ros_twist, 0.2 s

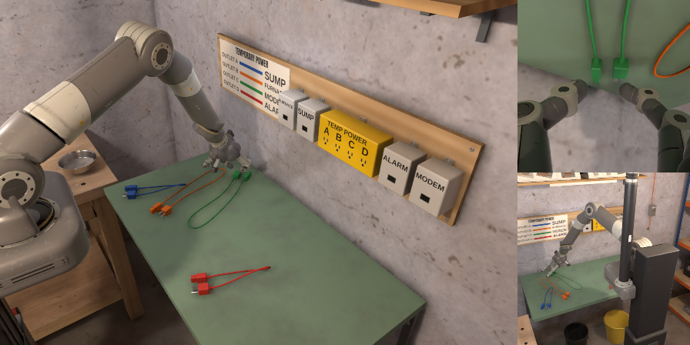R 726 335 87, 45 22 -87, -50 87 -4, 35, tips 0 -30 176, 30 123 159, 0 28 178, -30 123 159. Camera 150 -733 887, 44 70 -57, 84 -54 -1

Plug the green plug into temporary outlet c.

twist: {linear: {x: 0.005, y: 0.051, z: 0.029}, angular: {x: 0.07, y: 0.05, z: -0.19}}
gripper: {position: 0.035}
thumb: {thumb_x: 0.000, thumb_y: 0.000, thumb_z: 0.000}
index: {index_x: 0.000, index_y: 0.000, index_z: 0.000}
middle: {middle_x: 0.000, middle_y: 0.000, middle_z: 0.000}
ring: {ring_x: 0.000, ring_y: 0.000, ring_z: 0.000}
